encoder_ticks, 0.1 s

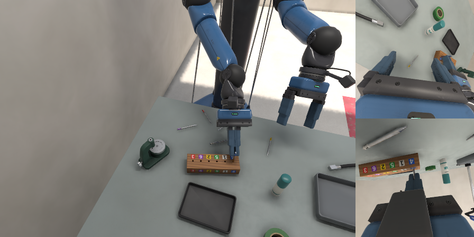R joints -43 24 50 -42 -26 -128, 595 181 64, 76 31 -57, -38 93 1, 3. L joints 22 -15 115 13 -64 -164, 462 320 114, 61 3 -79, 51 -77 37, 94. Torso joints 768. Camera 946 198 610, -56 -31 -76, -42 91 -6
1553,2320,2614,1567,1749,591,3,2294,1883,3352,2192,1316,186,94,768

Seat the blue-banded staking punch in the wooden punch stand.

1553,2324,2601,1555,1755,604,0,2294,1883,3352,2192,1316,186,94,768
